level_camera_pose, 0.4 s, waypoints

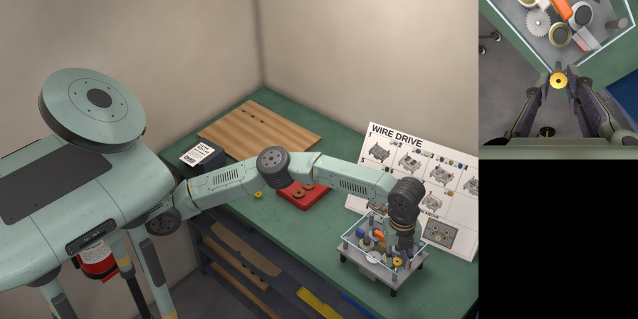R 301 1181 881, 0 100 0, 100 0 8, 26. Camera 1335, -7 66 75, 99 10 0
R575795470500600500600500508026

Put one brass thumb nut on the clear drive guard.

R575797470500600500600500508018
